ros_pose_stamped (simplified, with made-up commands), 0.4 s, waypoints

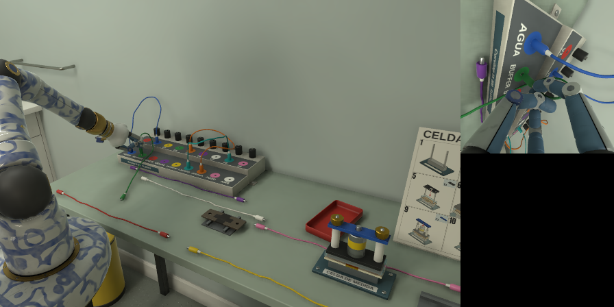R 634 280 78, 75 -13 -64, 63 -12 76, 8, tips 0 21 117, 7 -2 139, -7 -2 139. Base. Camera -262 -752 626, 75 52 -41, 55 -83 -5
pose: {position: {x: 0.6345, y: 0.2803, z: 0.0782}, orientation: {x: 0.698, y: 0.580, z: 0.274, w: 0.320}}
gripper: {position: 0.0078}
thumb: {thumb_x: 0.0000, thumb_y: 0.0212, thumb_z: 0.1168}
index: {index_x: 0.0072, index_y: -0.0023, index_z: 0.1392}
middle: {middle_x: -0.0066, middle_y: -0.0018, middle_z: 0.1392}
base: {forward: 0.0000, left: 0.0000, turn_left: 0.000}

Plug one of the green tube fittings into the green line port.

pose: {position: {x: 0.6312, y: 0.2805, z: 0.0660}, orientation: {x: 0.698, y: 0.580, z: 0.272, w: 0.320}}
gripper: {position: 0.0133}
thumb: {thumb_x: 0.0000, thumb_y: 0.0212, thumb_z: 0.1198}
index: {index_x: -0.0099, index_y: -0.0052, index_z: 0.1283}
middle: {middle_x: 0.0103, middle_y: -0.0047, middle_z: 0.1284}
base: {forward: -0.0001, left: -0.0001, turn_left: -0.001}
